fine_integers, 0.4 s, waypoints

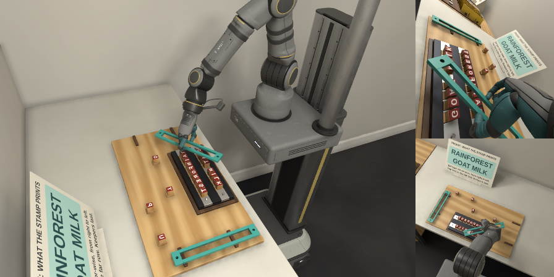R 413 65 77, -4 -3 -100, 79 61 -5, 20, tips 14 17 91, 14 60 91, 5 37 53. Base. Camera 695 795 754, -34 -70 -63, -92 40 5
41309,6481,7720,-13794,-28019,734,1962,1408,1673,9071,1420,6041,9107,503,3749,5282,0,0,0

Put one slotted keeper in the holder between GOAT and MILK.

38658,12499,7677,-19816,-23702,995,489,1428,2649,8766,1584,4957,8708,504,3757,5282,-61,4,0
